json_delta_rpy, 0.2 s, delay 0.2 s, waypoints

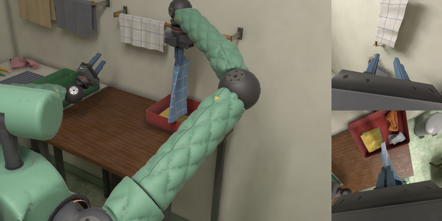R 854 32 342, 0 -1 -100, -10 -100 1, 2. L 839 444 264, 87 0 50, 50 0 -87, 40. Camera -357 -710 903, 73 48 -48, 56 -83 2

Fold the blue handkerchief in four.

{"right": {"position": {"x": 50.5, "y": 7.7, "z": -7.2}, "rotation": {"roll": -0.1, "pitch": -0.3, "yaw": 0.5}, "grip": 0.04}, "left": {"position": {"x": -0.1, "y": 0.6, "z": -0.4}, "rotation": {"roll": 0.0, "pitch": 0.4, "yaw": 0.0}}}
